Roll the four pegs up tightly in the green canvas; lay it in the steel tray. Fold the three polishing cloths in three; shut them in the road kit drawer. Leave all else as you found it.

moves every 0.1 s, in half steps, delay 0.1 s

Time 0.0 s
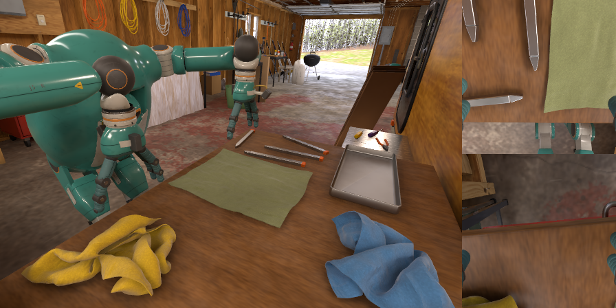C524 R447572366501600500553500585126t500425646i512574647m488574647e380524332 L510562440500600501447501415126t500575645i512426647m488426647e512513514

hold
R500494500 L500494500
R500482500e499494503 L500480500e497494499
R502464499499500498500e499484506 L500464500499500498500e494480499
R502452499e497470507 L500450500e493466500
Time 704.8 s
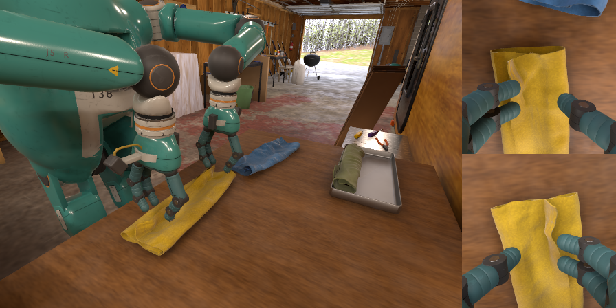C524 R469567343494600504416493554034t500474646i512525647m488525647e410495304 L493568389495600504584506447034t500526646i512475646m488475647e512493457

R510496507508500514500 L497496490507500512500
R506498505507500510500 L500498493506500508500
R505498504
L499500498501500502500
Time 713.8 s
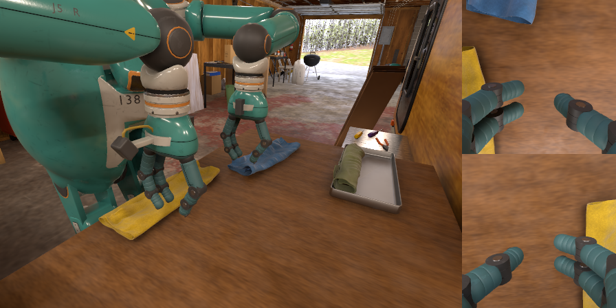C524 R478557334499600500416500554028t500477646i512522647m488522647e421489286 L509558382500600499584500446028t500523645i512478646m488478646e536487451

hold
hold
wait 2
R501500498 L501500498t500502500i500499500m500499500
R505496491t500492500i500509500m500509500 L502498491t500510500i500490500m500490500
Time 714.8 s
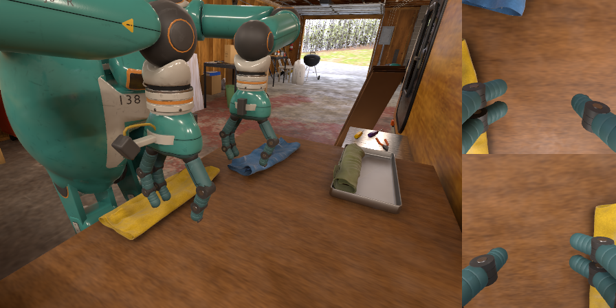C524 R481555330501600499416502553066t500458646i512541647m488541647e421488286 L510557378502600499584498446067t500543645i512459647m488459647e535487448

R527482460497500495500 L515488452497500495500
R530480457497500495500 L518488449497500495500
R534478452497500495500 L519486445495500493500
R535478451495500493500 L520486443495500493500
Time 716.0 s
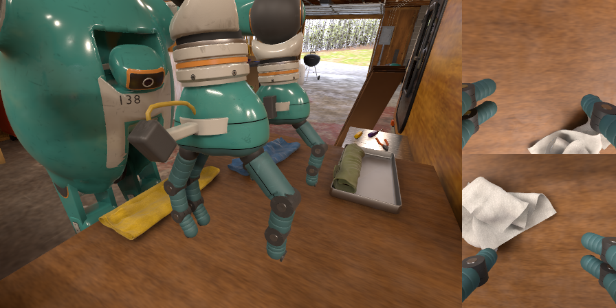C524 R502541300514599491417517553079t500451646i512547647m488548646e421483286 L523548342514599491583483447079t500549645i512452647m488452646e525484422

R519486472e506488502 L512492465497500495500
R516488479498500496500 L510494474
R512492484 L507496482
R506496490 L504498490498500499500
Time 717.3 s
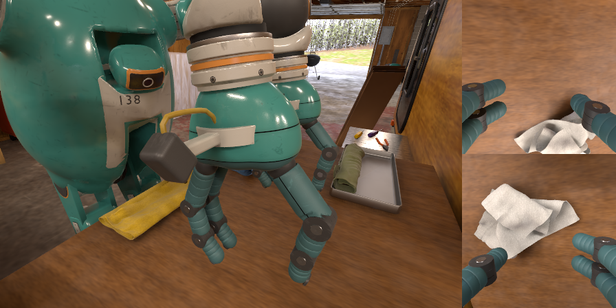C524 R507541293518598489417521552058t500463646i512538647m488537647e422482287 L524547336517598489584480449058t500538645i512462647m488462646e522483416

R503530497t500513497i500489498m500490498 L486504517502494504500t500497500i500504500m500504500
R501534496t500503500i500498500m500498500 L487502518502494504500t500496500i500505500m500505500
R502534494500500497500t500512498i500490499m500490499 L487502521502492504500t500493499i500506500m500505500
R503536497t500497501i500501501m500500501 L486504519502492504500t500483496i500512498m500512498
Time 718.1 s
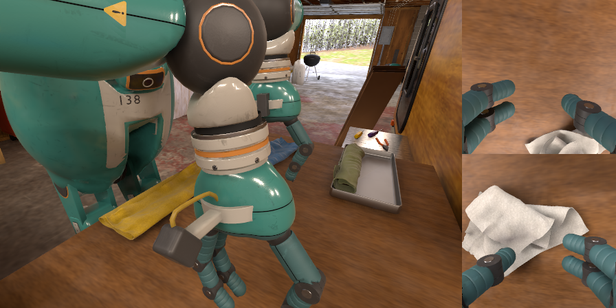C524 R508556291520597487418523552044t500469645i512530647m488530647e423490287 L518548345512599493590486458046t500531645i512469646m488469647e525484421

R501530498t500504500i500495500m500496500 L490504518502492504500t500496501i500504500m500505500
R499532502t500512500i500488500m500488500 L491504519502492504500t500491501i500508500m500508500
R497532503 L491506519502492504500t500493499i500507499m500506499
R496530502t500507498i500494498m500494498 L494506519502490504500t500497500i500503500m500503500
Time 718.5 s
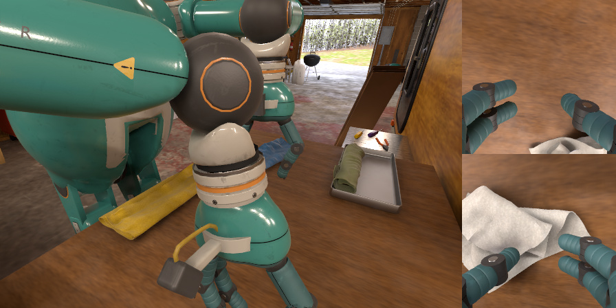C524 R508563291520597487418523552031t500476645i512524647m488523647e424493287 L516549349508600495593490464038t500528646i512473647m488473647e527485424

R496530502t500502500i500497500m500497500 L493506520502488504500t500495500i500505500m500505500
R495530503t500507498i500494499m500494499 L493506520502488504500t500490497i500507498m500507498
R493528505t500516494i500487496m500487496 L494506519502490504500t500497500i500503500m500503500
R493526505t500501500i500498500m500499500 L497504519502490504500t500494498i500505499m500505499
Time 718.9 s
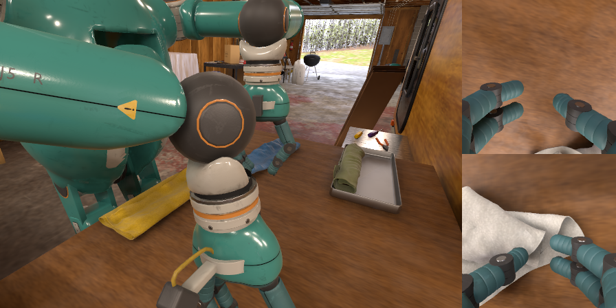C524 R507569291520597487418524552020t500481644i512518646m488518646e423497288 L514550353506600496595493471027t500522645i512478646m488478646e528486427

R495524503t500494503i500504502m500504502 L497504516502490504500t500487495i500511497m500511497
R496518502 L497504513502492504500t500499500i500501500m500501500
R496512502 L498504509t500507503i500496502m500496502
R497506503 L499502504502498501500
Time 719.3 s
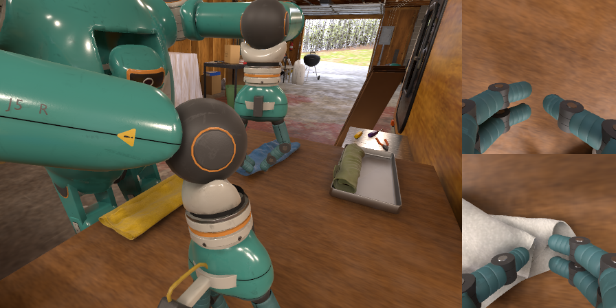C524 R506574292520597487418524552018t500482645i512517647m488517647e423499288 L513552356503600498598496478013t500514643i512484645m488484645e529486430

Rm500501500
Li500499500
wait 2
R501502498
hold
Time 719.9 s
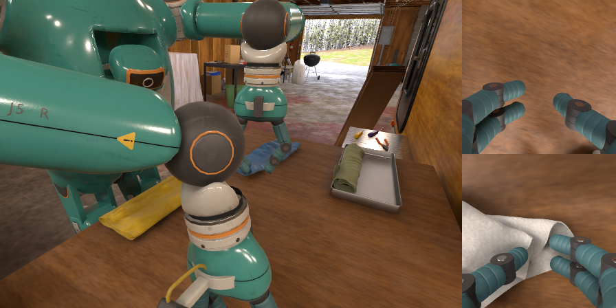C524 R506575292520597487418524552020t500481646i512518647m488518647e423500288 L513552357503600498598497479026t500522646i512479647m488479647e529486430

R500504500
R500504500
R500504500
hold
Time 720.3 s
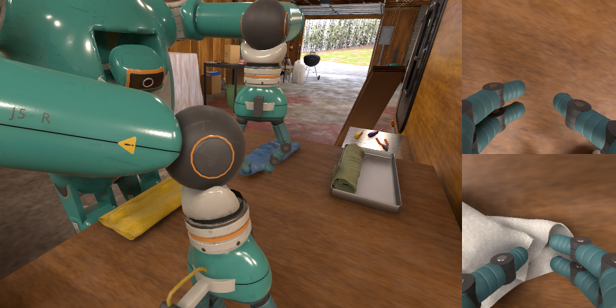C524 R506576292520597487418524552020t500481646i512518647m488518647e423500288 L513552357503600498598497479026t500522646i512479647m488479647e529486430

R500504503
R500504506
R498504511
R496502517
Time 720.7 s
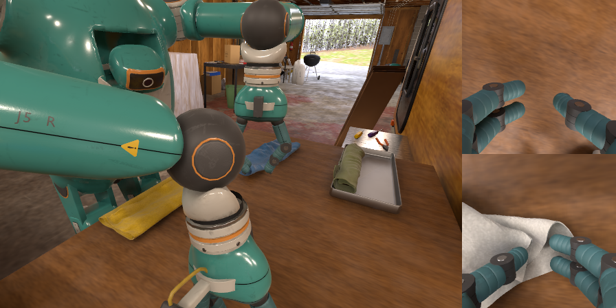C524 R506576293520597487418524552020t500481646i512518647m488518647e423501288 L513552357503600498598497479026t500522646i512479647m488479647e529486430

R493502523
R492502527
R490504533
R488504538
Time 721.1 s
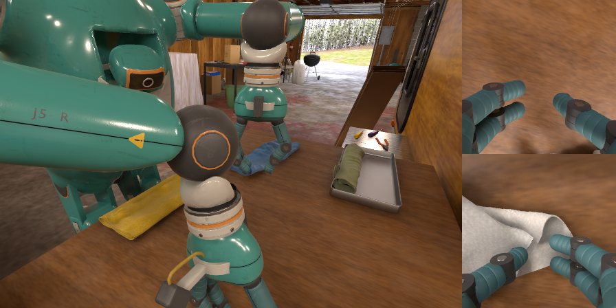C524 R505577298520597487418524552020t500481646i512518647m488518647e423501288 L513552357503600498598497479026t500522646i512479647m488479647e529486430

R489504540i500501500
R489506540
R490508539i500502500
R488508538
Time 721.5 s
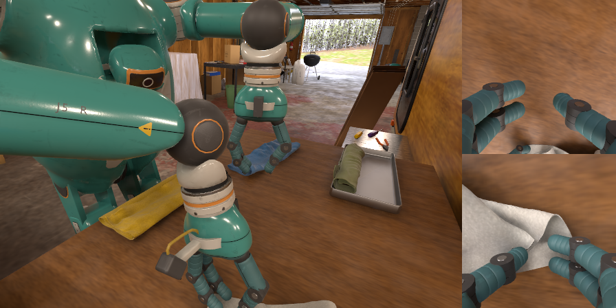C524 R502577306520597487418524552019t500481646i512516646m488517646e423502288 L513552357503600498598497479026t500522646i512479647m488479647e529486430

R488508535500500500500m500503501
R490508533i500504502m500504502
R492508527i500505502m500505502
R493508523i500506502m500506502
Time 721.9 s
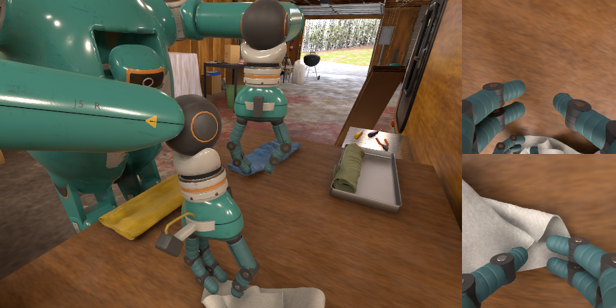C524 R500578314521597487418524552017t500481646i512515645m488514645e423503289 L513552357503600498598497479026t500522646i512479647m488479647e529487430

R494510516i500507502m500507502
R495508512m500508503
Ri500508503m500509503
Ri500509503
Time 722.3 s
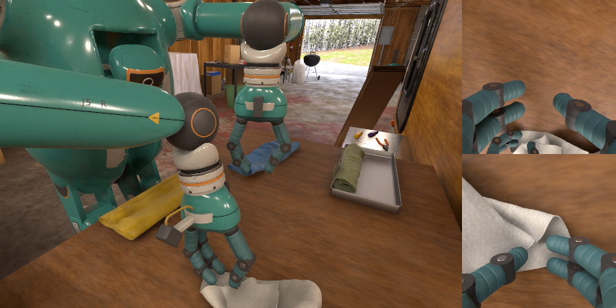C524 R500578317521597487418524552017t500481646i512515645m488514645e424503289 L513552357503600498598497479026t500522646i512479647m488479647e529487430

Ri500509503m500510503
Ri500509503m500510503
R497506500t500498500i500512503m500512503 Lt500499500
R495490503503500503500i500512503m500513503 L500500494500502500500
R493470502t500496500i500514503m500515502 L498502490500504500500i500501500m500501500
R497450500502500504500t500491500i500515500m500517500 L495502488500506500500
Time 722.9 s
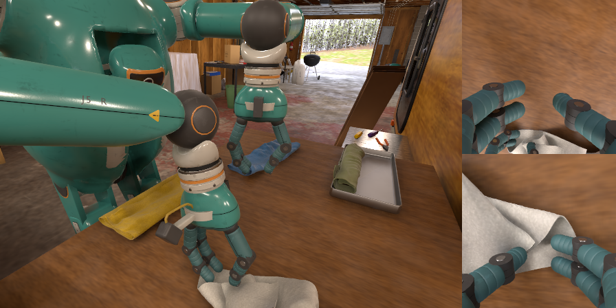C524 R499577318520597488418523552025t500480646i512522647m488522647e424502289 L513552356503600498598497478025t500521646i512479647m488479647e529487429

R497444497503500505500i500504499m500504499 L492504485500506500500
R497448492i500498498m500497498 L490506481500506500500
R493456483503500503500m500494499 L490508478500506500500
R490460475503500505500 L488508477502506501500
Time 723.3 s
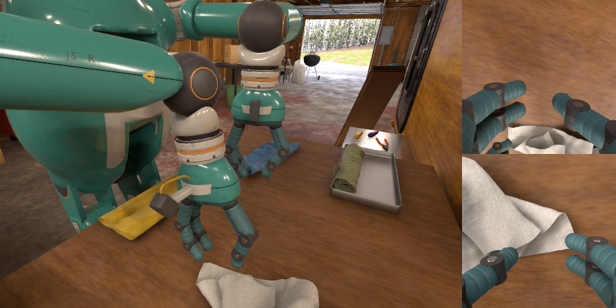C524 R498567317517598489417520553044t500472646i512532648m488533648e423496288 L512552354503600498597497474024t500521646i512480647m488480647e528487426

R489462467i500498500 L487510475502506501500
R486462461503500503500 L485510471502506501500
R483466459 L487510470500508500500
R481464455500500503500 L485510468500508500500
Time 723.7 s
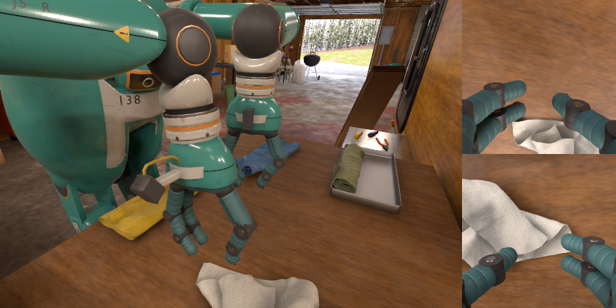C524 R495557310515599492417517553041t500471646i512528647m488528647e418491285 L509555347501600499595498469024t500521646i512480647m488480647e524489420

R483464453502500504500 L484510467500506503500
R484464457 L484510467500506503500
R484462460500500503500t500496500i500504500m500504500 L484512467502508501500t500499500i500501500m500501500
R485458463502500504500t500490500i500510500m500510500 L482514463500508500500
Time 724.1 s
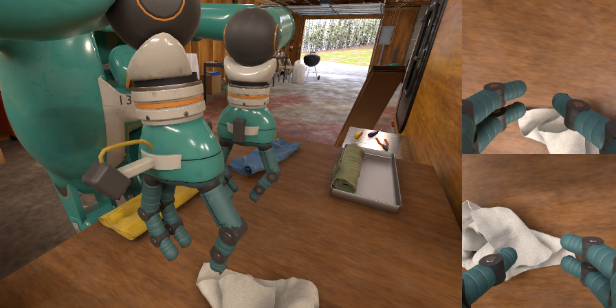C524 R491549301513599493417515553040t500471646i512528647m488528647e412486283 L506557340500600500593500464024t500521646i512480647m488480647e519490413

R486452464502500504500 L480516459500508500500
R485452466502500504500 L478518455500510500500
R485450466 L478520455500510500500
R487460473502500501500 L482518460498508499500
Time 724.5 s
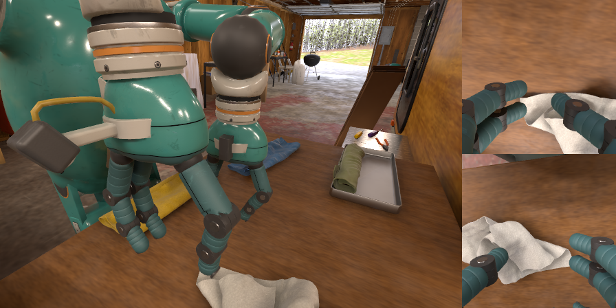C524 R488539293510599494416512553058t500462646i512537647m488537647e408481283 L501560331500600500591500458022t500520646i512481647m488481647e511492404

R491470479500500503500 L487512470
R496484489500500503500 L492506485500502500500
L498502496
hold
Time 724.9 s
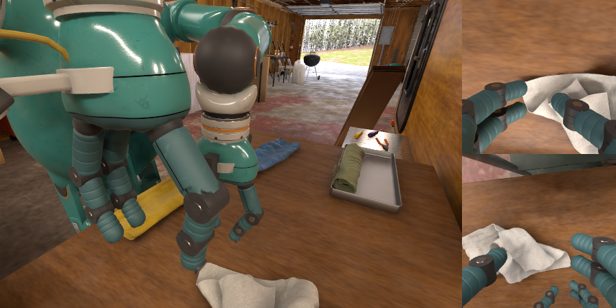C524 R486532288509599495416510553060t500461646i512537647m488538647e406478283 L498563325500600500589500454022t500520646i512481647m488481647e504494398

hold
L498504496500492500500m500501500
L498508493500484500500t500496499i500503499m500504499
L495514490500478500500t500498500i500502500m500502500
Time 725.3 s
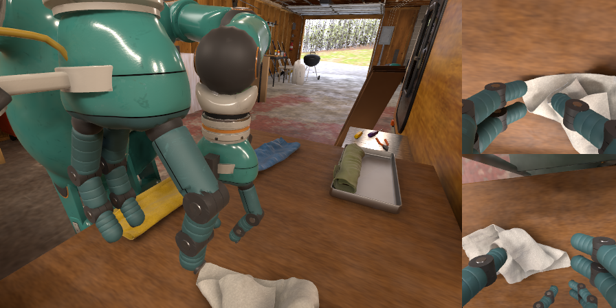C524 R486532288509599495416510553060t500461646i512537647m488538647e406478283 L498563325500600500589500455022t500520646i512481647m488481647e503494398

L496516489500474500500t500495498i500504499m500504499
L496520489500472500500t500500501i500500501m500499500
L496522489500474500500t500501500m500499500
L497524492500478500500t500502501
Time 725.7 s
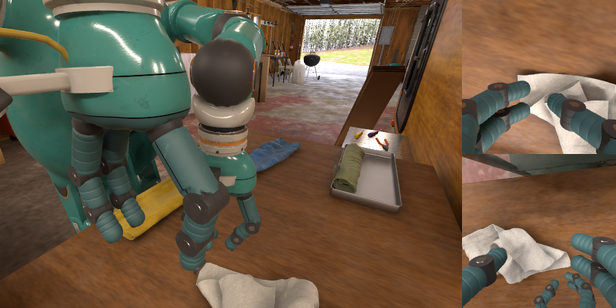C524 R486532288509599495416510553060t500461646i512537647m488538647e406478283 L497566322500600500596500474015t500516645i512484646m488484646e499496396

L498522493498482499500
L498524496498490499500
L500526497500496500500
L498524499
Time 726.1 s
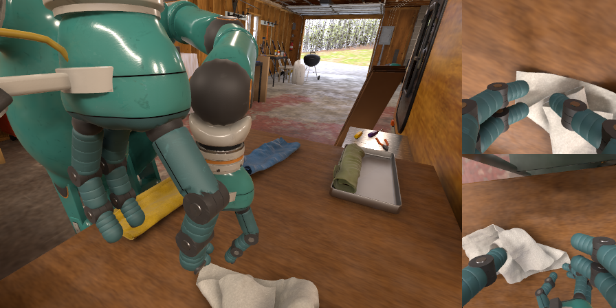C524 R486532288509599495416510553060t500461646i512537647m488538647e406478283 L497571321500600500599500486018t500518646i512483647m488483646e496499394

L498520499
L500512500
hold
hold
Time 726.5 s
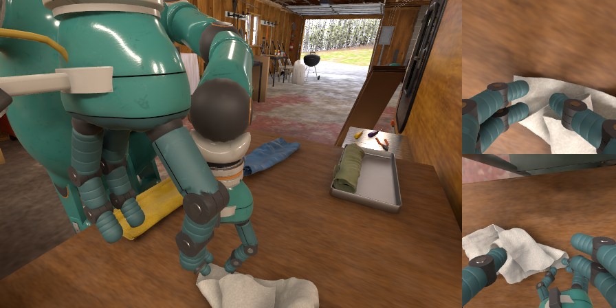C524 R486532288509599495416510553060t500461646i512537647m488538647e406478283 L497576320500600500599500487019t500518646i512483647m488483646e493502393

hold
L500506500
L500512500
L498514499
L498512499
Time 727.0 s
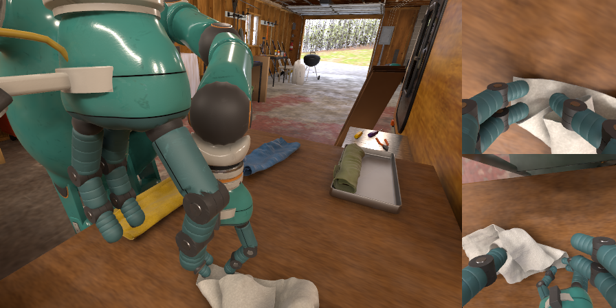C524 R486532288509599495416510553060t500461646i512537647m488538647e406478283 L497577320500600500599500487019t500518646i512483647m488483646e493502393

L500508500
hold
hold
hold
L500502500
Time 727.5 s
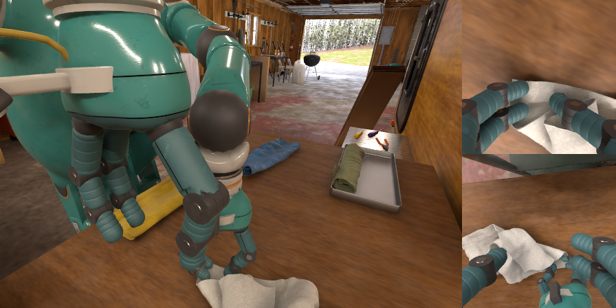C524 R486532288509599495416510553060t500461646i512537647m488538647e406478283 L497579320500600500599500487019t500518646i512483647m488483646e492503393

L500506500
L500508500
L500508500
hold
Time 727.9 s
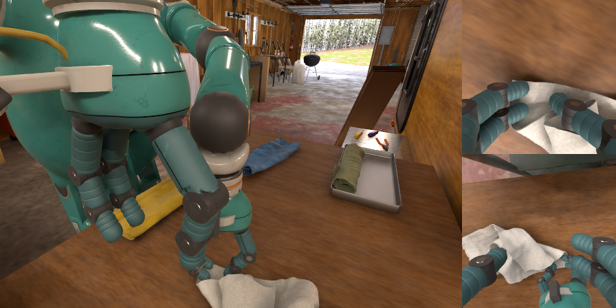C524 R486532288509599495416510553060t500461646i512537647m488538647e406478283 L497579320500600500599500487018t500518645i512483647m488483646e491504393

Lt500496500i500505500m500504500
Lt500495500
L498506499t500495500i500505500m500504500
Lt500495500i500505500m500504500
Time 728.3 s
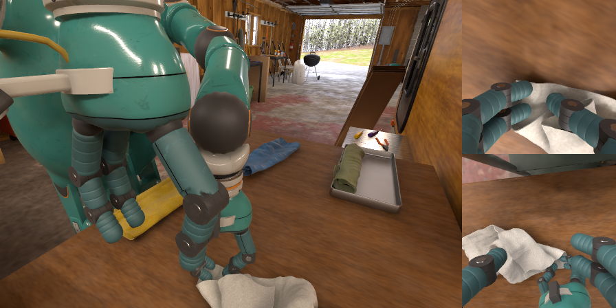C524 R486532288508600495416510553060t500461646i512537647m488538647e406478283 L497579320500600500599500487011t500515645i512487646m488486646e491504393

Lt500496500i500505500m500505500
Lt500496500i500505500
Lt500496500i500505500m500505500
Lt500496500i500505500m500505500
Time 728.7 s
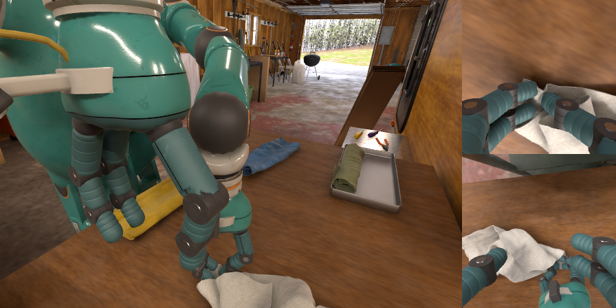C524 R486532288509599495416510553060t500461646i512537647m488538647e406478283 L497579320500600500599500487002t500510645i512492646m488490646e491504392

Lt500496500i500504500m500505500
Lt500495500i500505500m500505500
L499506502t500500499i500505500m500505500
L499506502m500505500
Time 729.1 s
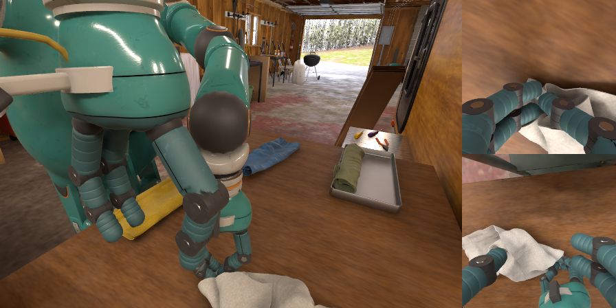C524 R486532288509599495416510553060t500461646i512537647m488538647e406478283 L497579320500600500599500487000t500508646i512495647m488495647e491503392

Lt500493497i500505497m500504498
Lt500481492i500512494m500510495
Lt500472485i500519489m500517490
Lt500471481i500521487m500520488
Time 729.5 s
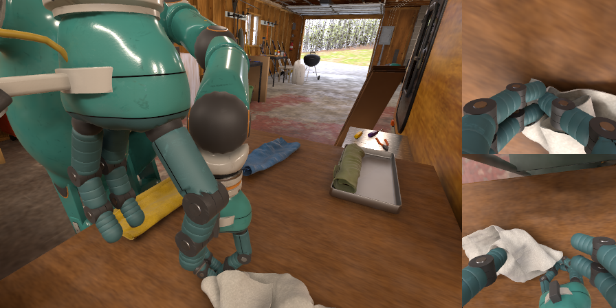C524 R486532288509599495416510553060t500461646i512537647m488538647e406478283 L497579320500600500599500487000t500507645i512498646m488497646e491504393

Lt500472482
Lm500519489
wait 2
L499494502
L498488506
L498480506
L498474506
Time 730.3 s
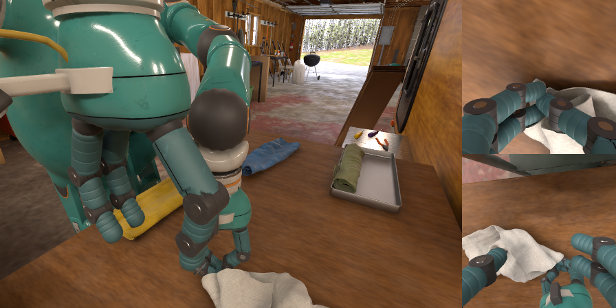C524 R486532288509599495416510553060t500461646i512537647m488538647e406478283 L496578320500600500599500487000t500506645i512498646m488499645e493503393

L498476506m500515491
L498484506
L497492503
hold
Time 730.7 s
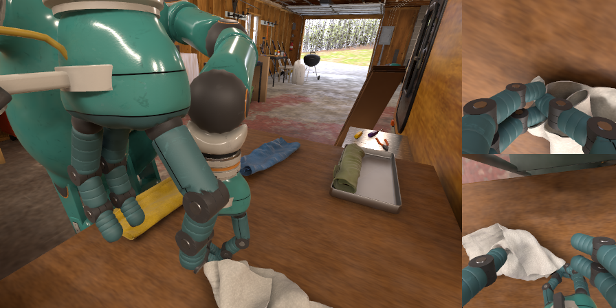C524 R486532288509599495416510553060t500461646i512537647m488538647e406478283 L496573322500600500599500487000t500505645i512498646m488502644e497500395

L500500500
hold
L500498500
L502486501498502499500
L505470504498504499500
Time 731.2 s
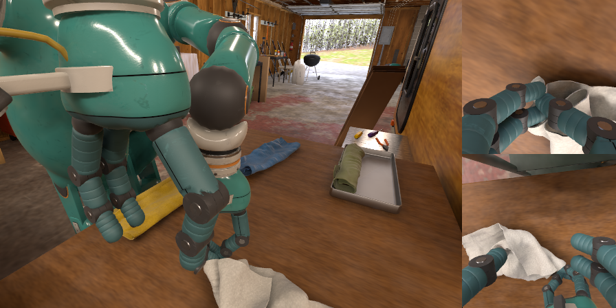C524 R486532288509599495416510553060t500461646i512537647m488538647e406478283 L496572322500600500599500487000t500505645i512498646m488502644e497500395

L508454507498508496500
L509446508498510496500
L509440508498510496500
L511438509497512495500
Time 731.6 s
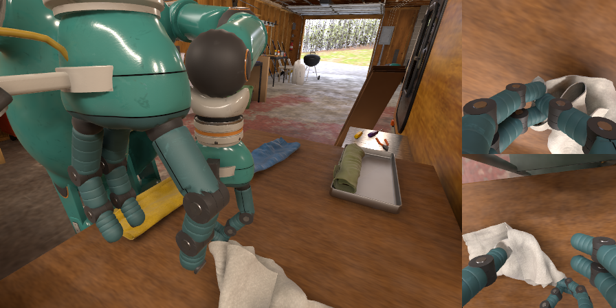C524 R486532288509599495416510553060t500461646i512537647m488538647e406478283 L498562323503600498598497481000t500505645i512498646m488502644e502494397

L511440509497512495500
L512442508498510493500
L512440508497508492500
L512438508497510492500
